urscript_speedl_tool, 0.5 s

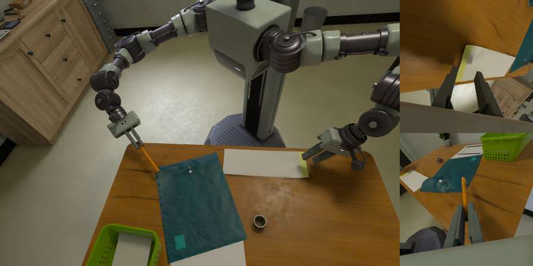R -296 643 434, 55 45 -70, -79 0 -62, 9. L 287 661 358, -51 86 4, -86 -51 6, 36. Camera 1450, -9 79 60, 99 12 0

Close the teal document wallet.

speedl(in_tool([-0.001, 0.000, -0.001, 0.00, 0.00, 0.00]), a=5) # right
rq_move(254) # right
speedl(in_tool([0.026, 0.147, -0.038, 0.25, 0.15, -0.55]), a=5) # left
rq_move(166) # left
